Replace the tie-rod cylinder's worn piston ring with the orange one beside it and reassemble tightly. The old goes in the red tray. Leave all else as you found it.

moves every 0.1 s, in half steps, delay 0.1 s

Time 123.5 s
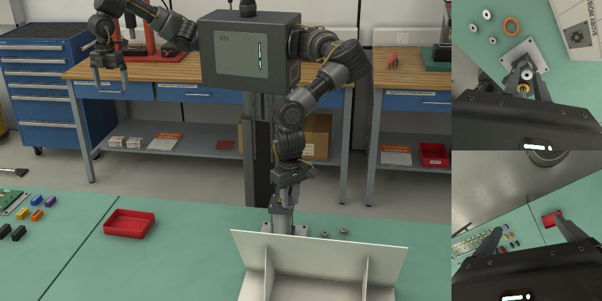C528 R391652665500600500590500457110e379573726 L536717564500600500413500450028e581616592

hold
hold
L500500500500474500500
L500500500500430500500
L500500500500394500500
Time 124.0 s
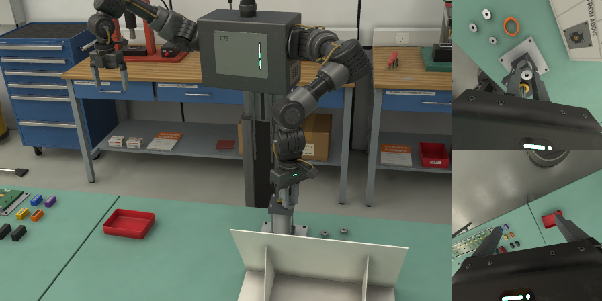C528 R391652665500600500590500457110e379573726 L536717564500600500416500446023e581616592

L500500500500378500500
L500500500500376500500
L500500500500374500500e508518499
L500500500500376500500
L500500500500376500500
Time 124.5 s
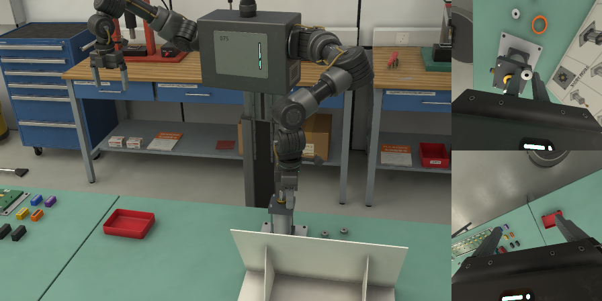C528 R391652665500600500590500457110e379573726 L536717564500600500496500400023e584621591

L500500500500376500500
L500500500500376500500e504504500
L500500500500376500500
L500500500500376500500e500496500
L500500500500376500500e500494500
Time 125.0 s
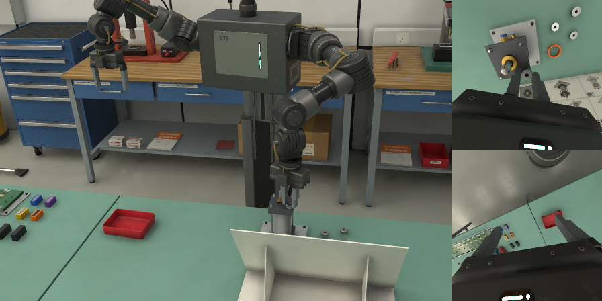C528 R391652665500600500590500457110e379573726 L536717564500600500584500446023e585624591

L500500500500376500500
L500500500500374500500e500496500
L500500500500376500500
L500500500500376500500e500496500
L500500500500376500500
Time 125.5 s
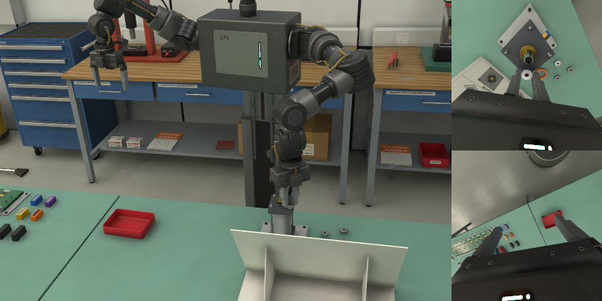C528 R391652665500600500590500457110e379573726 L536717564500600500589500546023e585624591

L500500500500376500500e500496500
L500500500500376500500e500496500
L500500500500376500500
L500500500500374500500e500500500
L500500500500374500500
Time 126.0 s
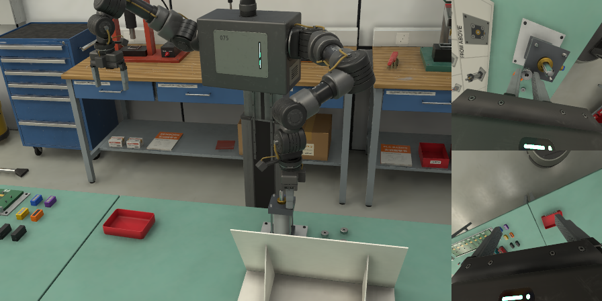C528 R391652665500600500590500457110e379573726 L536717564500600500506500600023e585624591

L500500500500376500500e500498500
L500500500500374500500e500498500
L500500500500374500500
L500500500500400500500
L500500500500444500500
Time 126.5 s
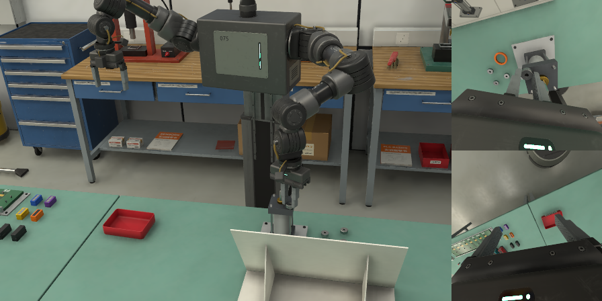C528 R391652665500600500590500457110e379573726 L536717564500600500416500555023e585625591

hold
hold
hold
L500500500500500500510
L500500500500500500506
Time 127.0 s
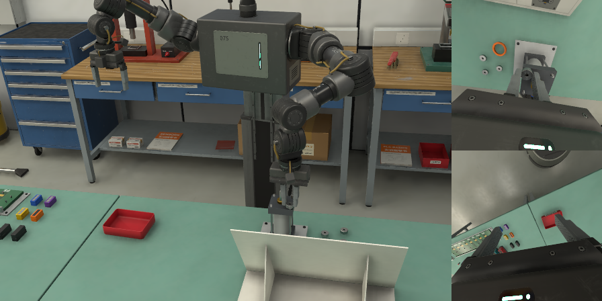C528 R391652665500600500590500457110e379573726 L536717564500600500406500533023e585626591

hold
hold
L501500502500524500500
L501500502500568500500e494486501
L500500500500606500500
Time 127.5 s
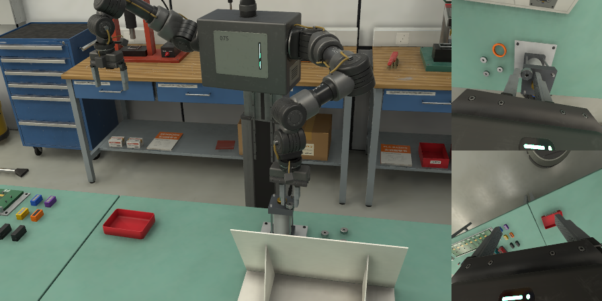C528 R391652665500600500590500457110e379573726 L536717564500600500409500542029e585626591

L499498498500620500500
L500500500500622500500e494480501
L500498500500622500500
L501500502500624500500e487474501
L500500500500622500500
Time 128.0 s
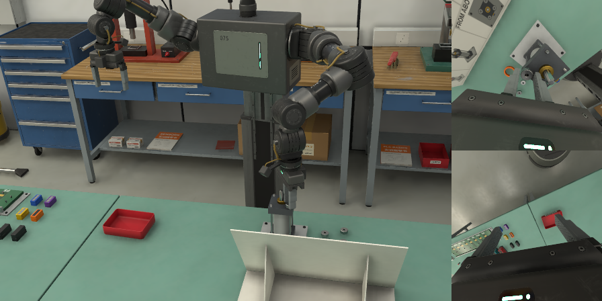C528 R391652665500600500590500457110e379573726 L536717564500600500485500599029e584621591

L500500500500624500500
L500500500500622500500
L500500500500622500500e498492501
L500500500500622500500e500500500
L502500499500622500500
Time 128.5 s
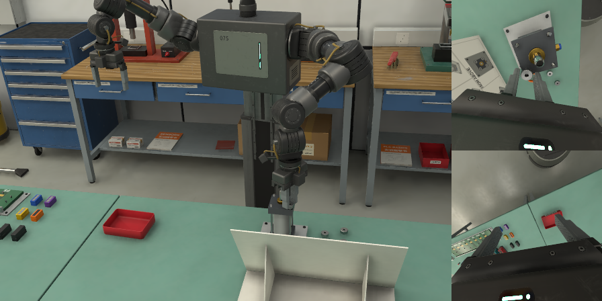C528 R391652665500600500590500457110e379573726 L536717564500600500570500571029e582617592

L502500499500622500500e502506499
L500498500500622500500
L500500500500622500500e502506499
L500500500500622500500
L500500500500622500500e500502500
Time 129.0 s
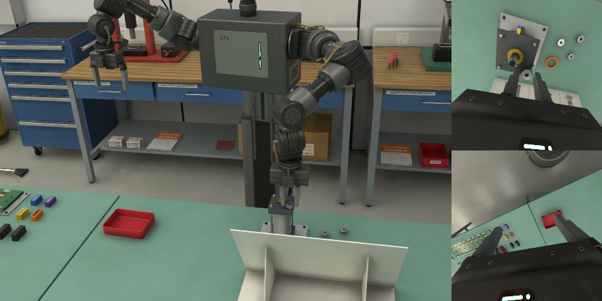C528 R391652665500600500590500457110e379573726 L536717564500600500597500477029e582617592

L500498500500624500500e500502500
L501500502500622500500
L501500502500622500500e504502500
L500500500500624500500
L500500500500624500500e502506499
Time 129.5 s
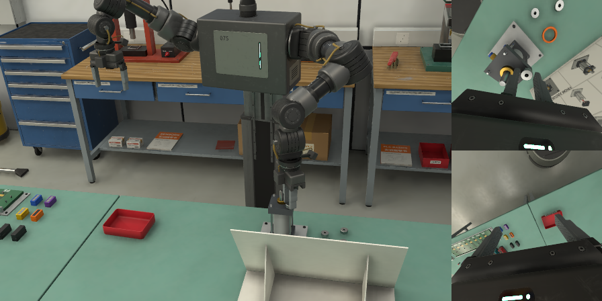C528 R391652665500600500590500457110e379573726 L536717564500600500521500402029e582617592

L500500500500622500500
L500500500500598500500e500500500
L500500500500554500500
hold
hold
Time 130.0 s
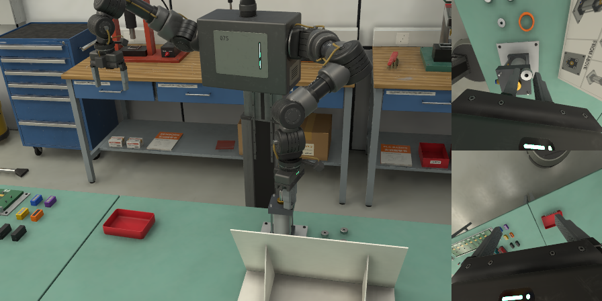C528 R391652665500600500590500457110e379573726 L536717564500600500449500414029e582617592

L500500500500500500471
hold
hold
hold
hold
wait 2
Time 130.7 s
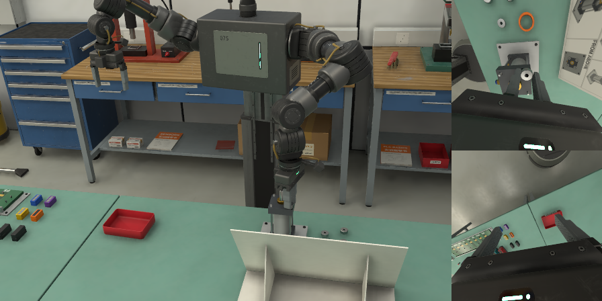C528 R391652665500600500590500457110e379573726 L536717564500600500448500414023e582617592

hold
L500500500500476500500
L500500500500432500500
L500498500501394502500
L500500500501380502500
L500500500500378500500
